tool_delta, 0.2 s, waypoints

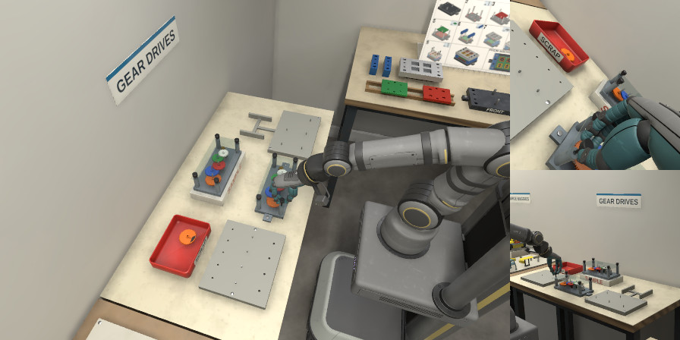R 67 709 512, -4 100 2, -95 -4 30, 7, tips 12 28 104, 21 48 106, 6 48 105. Base. Camera 791, -1 75 66, 100 1 0

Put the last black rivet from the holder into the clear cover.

R499500503500500501493t502511497i498492498m499495497 B500500500
